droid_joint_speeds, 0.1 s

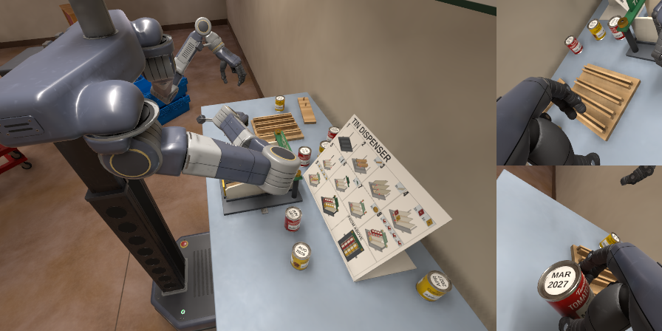R joints -3 66 -101 97 25 -44 52, 310 225 120, 9 22 -97, 32 91 24, 47, tips 15 15 124, 23 77 126, 7 77 125, -10 42 56, -22 41 51. L joints 98 52 -49 104 81 -104 -39, 333 439 244, 0 0 -100, -87 50 0, 52, tips 15 -13 124, 24 -80 125, 6 -80 125, -10 -40 66, -21 -39 60. Torso joints 672. Base. Camera 247 -596 720, 9 71 -69, 98 -17 -5

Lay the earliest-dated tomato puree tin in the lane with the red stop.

[0.13, 0.45, -0.25, 0.17, 0.49, 0.38, -0.61, 0.66, 0.000, 0.000, 0.000, 0.000, 0.000, 0.000, 0.000, 0.000, 0.000, 0.000, 0.000, 0.000, 0.000, 0.000, 0.000, 0.00, 0.00, 0.00, 0.00, 0.00, 0.00, 0.00, 0.46, 0.000, 0.000, 0.000, 0.000, 0.000, 0.000, 0.000, 0.000, 0.000, 0.000, 0.000, 0.000, 0.000, 0.000, 0.000, 0.000, 0.000, 0.000, 0.00]
